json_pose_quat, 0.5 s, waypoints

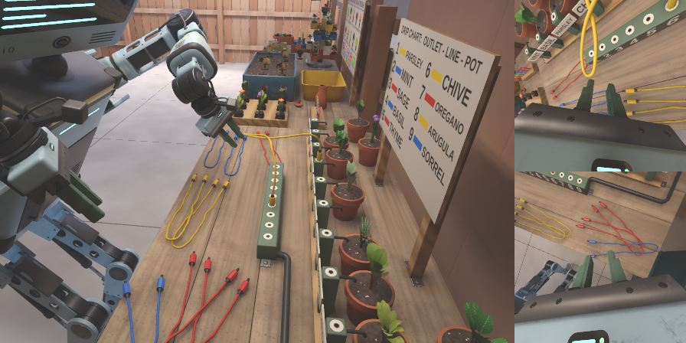R 403 -344 1065, 38 25 -89, 55 -83 1, 27. L 539 146 963, 48 33 -81, -47 -68 -55, 24. Base. Camera 691 -724 1370, -9 86 -50, 99 11 2
{"right": {"position": [0.403, -0.344, 1.065], "rotation": [0.064, -0.930, -0.282, -0.226], "gripper": 0.027}, "left": {"position": [0.539, 0.146, 0.963], "rotation": [0.245, -0.899, 0.313, -0.181], "gripper": 0.024}, "base": [0.000, 0.000, 0.000]}

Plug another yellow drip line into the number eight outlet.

{"right": {"position": [0.403, -0.344, 1.066]}, "left": {"position": [0.491, 0.141, 0.915], "rotation": [0.310, -0.816, 0.488, 0.014], "gripper": 0.027}}
